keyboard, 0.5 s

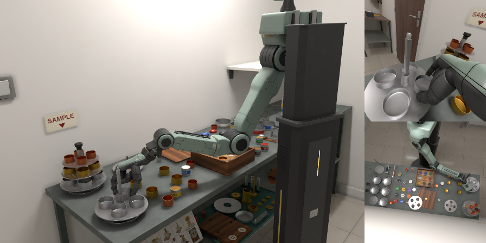R -254 602 1078, -17 92 -36, -98 -11 19, 32, tips 20 22 149, 20 93 150, 8 54 76, -14 51 67. Camera 657, -1 28 96, 100 4 0

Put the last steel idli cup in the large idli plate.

> f1 x15 index 0 1 0
